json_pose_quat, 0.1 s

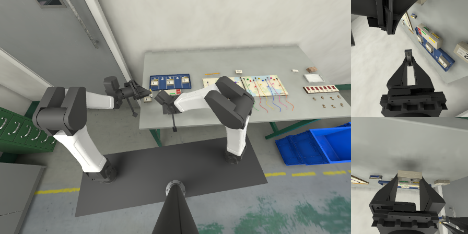R 390 -38 41, 61 -3 -79, 5 100 0, 54. L 469 81 145, 42 -88 -23, 29 36 -89, 15. Camera 16 -9 706, 44 -6 -89, -14 -99 0
{"right": {"position": [0.390, -0.038, 0.041], "rotation": [0.323, 0.025, 0.946, -0.007], "gripper": 0.054}, "left": {"position": [0.469, 0.081, 0.145], "rotation": [0.262, -0.005, 0.783, -0.564], "gripper": 0.015}}

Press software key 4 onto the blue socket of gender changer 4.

{"right": {"position": [0.390, -0.048, 0.057], "rotation": [0.303, -0.058, 0.951, 0.033], "gripper": 0.044}, "left": {"gripper": 0.005}}
